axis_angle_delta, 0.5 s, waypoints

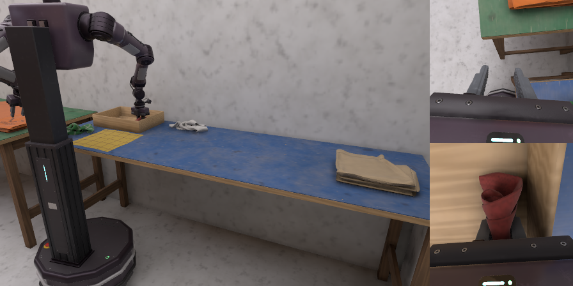R 508 -133 22, 0 0 -100, -20 -98 0, 23. L 130 422 156, 8 46 -88, 94 -32 -8, 43. Base. Camera -1150 -1039 576, 91 23 -35, 24 -97 0

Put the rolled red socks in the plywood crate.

right position: 0.3 1.9 0.0; rotation: 0.86 -0.50 0.03 0.4; gripper: 6.9
left position: 0.0 0.0 0.0; rotation: -0.98 0.20 0.00 0.1
base: 0.0 0.0 0.0
